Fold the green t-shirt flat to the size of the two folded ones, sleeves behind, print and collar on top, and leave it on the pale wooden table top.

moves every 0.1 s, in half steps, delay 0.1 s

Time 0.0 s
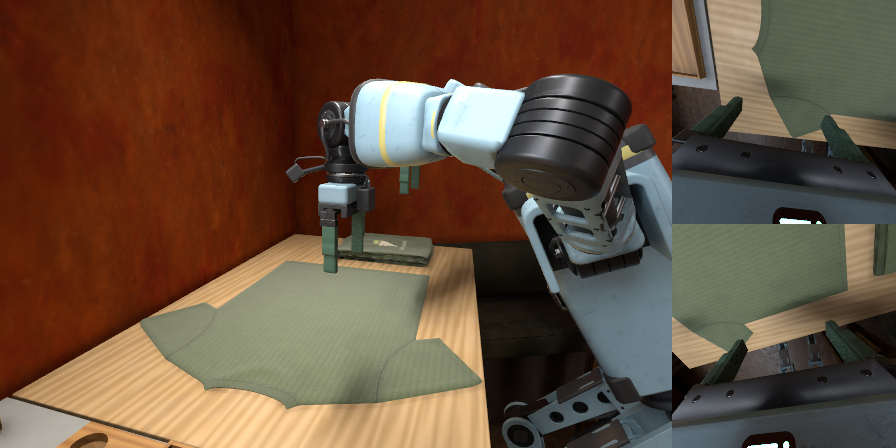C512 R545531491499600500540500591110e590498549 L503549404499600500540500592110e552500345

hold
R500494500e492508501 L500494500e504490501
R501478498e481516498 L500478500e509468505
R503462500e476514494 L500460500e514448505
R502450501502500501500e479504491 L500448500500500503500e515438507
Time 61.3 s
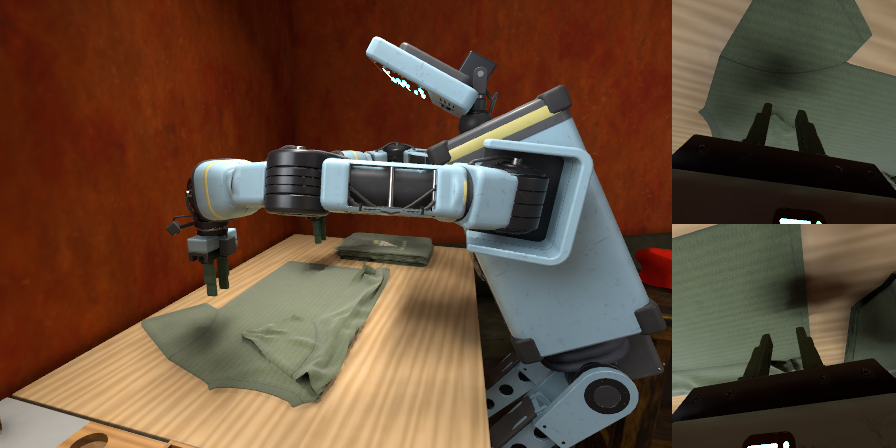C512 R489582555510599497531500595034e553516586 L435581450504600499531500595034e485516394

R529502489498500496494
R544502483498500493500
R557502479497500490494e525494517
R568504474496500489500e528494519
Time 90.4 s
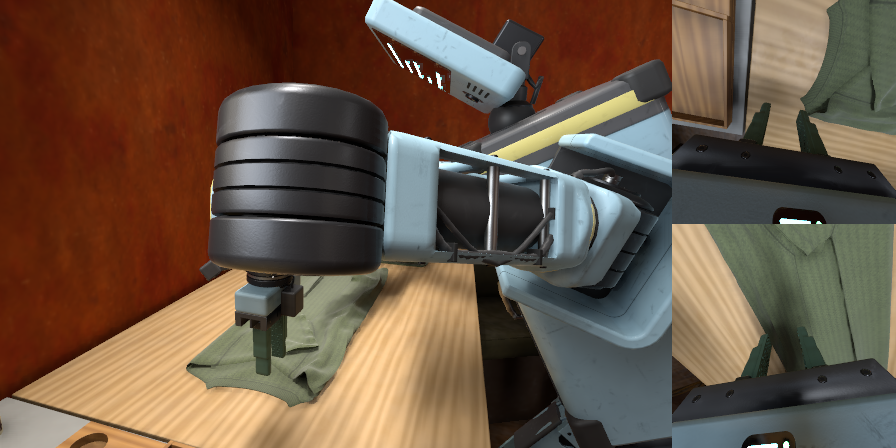C512 R505579474498600502414497551038e550525533 L473581380497600502532499595038e491506307

R487506426501528498500 L459500534504500505500
R485506425501530498500 L460502535504500505500
R485504425502532501500 L459502536504500505500
R486506423500532503500e450498441 L459504536504500505500
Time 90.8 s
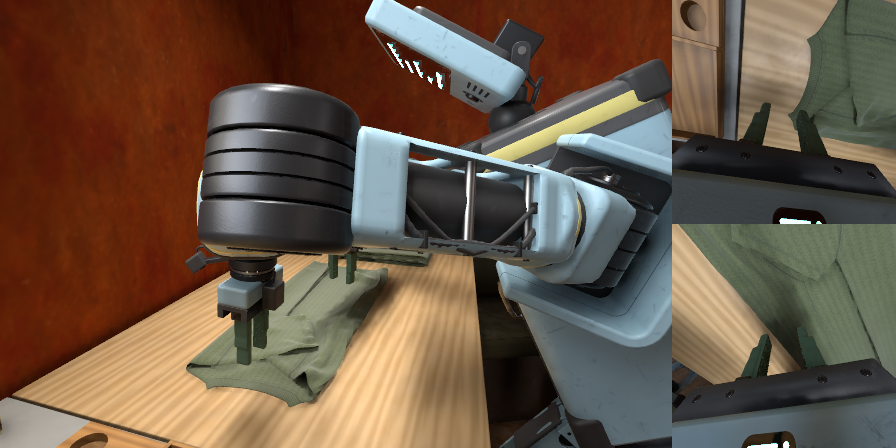C512 R502580458499600503428497569038e538526522 L464580388493600504532498595038e488506314

R485508425500532500500 L457504535504500505500
R483508424500532500500 L460506535504500505500
R483510424500534500500 L462510536504498505500
R484510426502534501500 L463510535505498506500e489502534
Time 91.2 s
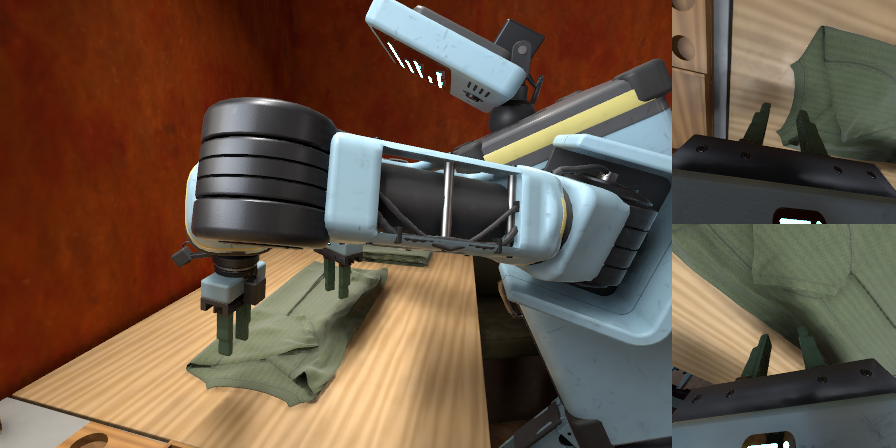C512 R499582442499600504447496584038e529527508 L455582395490599506531497595038e484508322

R486512431502534501500 L464512533504500508500
R486512433502534501500 L465512531504500508500
R486514436500534500500 L468516531504500505500
R485516438499532502500 L471518531504500505500
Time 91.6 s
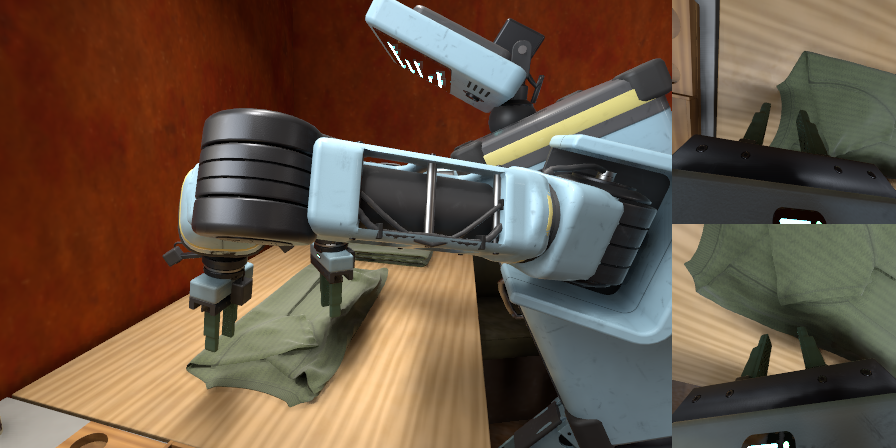C512 R495584427500600506470495595038e522529493 L448584402485599509531496595038e482510329

R485516441500532503500 L474520530504500505500
R486516446502532501500e487504442 L476518527504500505500
R487516449502530501500 L478518526504500505500
R488516450500528500500 L479520524504500505500
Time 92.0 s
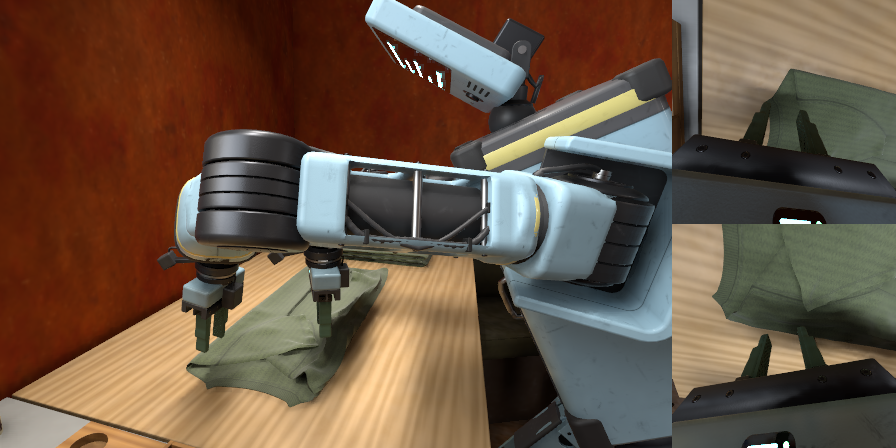C512 R492588414501600506494494600038e520531480 L442588408482598511531495595038e481513335

R488516453500528500500 L480522522504500505500
R489514456502526501500 L481518521504500505500
R491514460500524503500 L484518521502500504500
R491514463499524502500 L485516519502500504500
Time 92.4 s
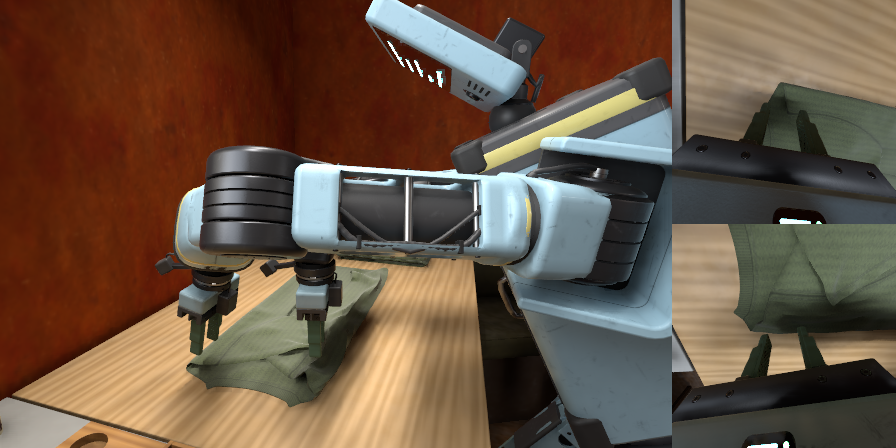C512 R490591404502600507514493599038e519533470 L438593413479597513531494595038e480516340

R490514467500522500500 L486514517502500504500
R491512470500520500500 L488514516502500504500
R493508477502514501500 L490510513
R497504488 L496506505502498501500
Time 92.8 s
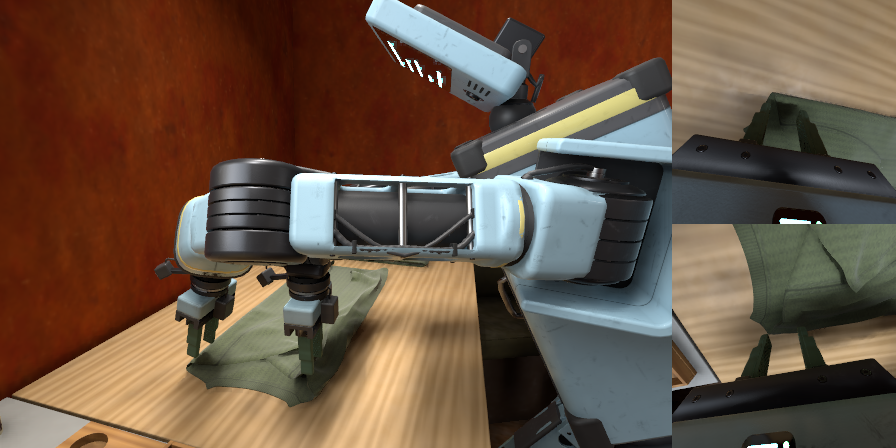C512 R488594397502600507530493595038e519535462 L435596417476596515532493595038e479519343

hold
L500500500
hold
hold
